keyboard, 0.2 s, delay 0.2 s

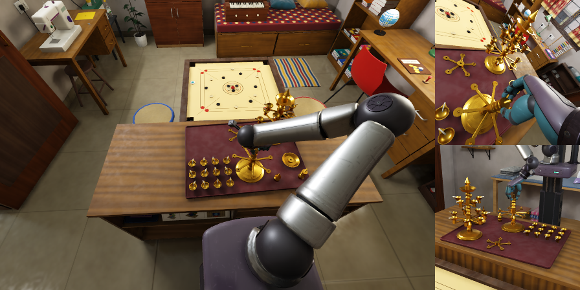R 175 727 493, -1 100 0, 74 1 68, 19, tips 12 28 124, 24 62 125, 6 62 124, -9 40 58, -21 40 53. Base. Head -6 54. Camera 1713, 0 81 58, 100 0 0

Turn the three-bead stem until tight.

> f1 e21 x15 thumb 1 0 -1 ring -1 1 0
